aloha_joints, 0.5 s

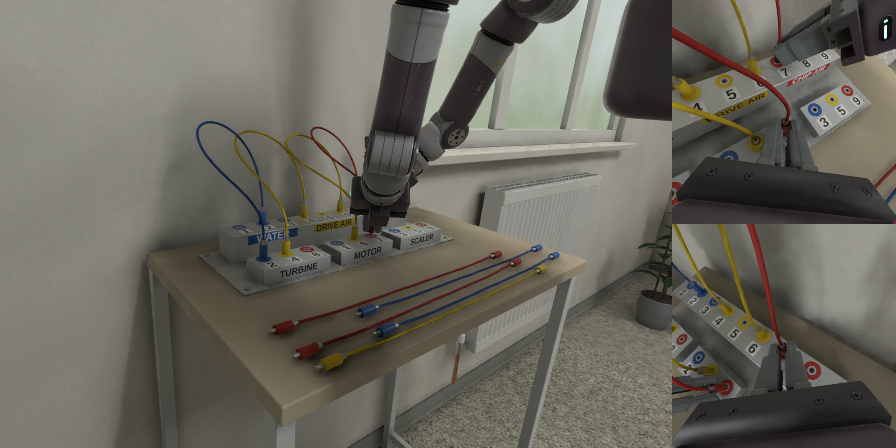R joints 2 80 9 66 106 32 36, 633 -89 79, 50 50 -70, 70 -71 -1, 11. L joints -17 58 49 61 152 35 7, 531 -22 59, 55 -46 -69, -64 -77 -1, 11. Torso joints 894. Base. Camera 10 507 284, 73 -62 -30, -63 -78 6
[-0.303, 1.009, 0.860, 1.069, 2.652, 0.618, 0.123, 0.12, 0.027, 1.390, 0.154, 1.159, 1.843, 0.567, 0.626, 0.12, 0.894, 0.000, 0.000, 0.000]

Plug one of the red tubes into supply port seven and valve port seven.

[-0.304, 1.031, 0.848, 1.059, 2.640, 0.587, 0.135, 0.00, 0.026, 1.407, 0.149, 1.144, 1.826, 0.565, 0.653, 0.00, 0.893, 0.000, 0.000, 0.000]
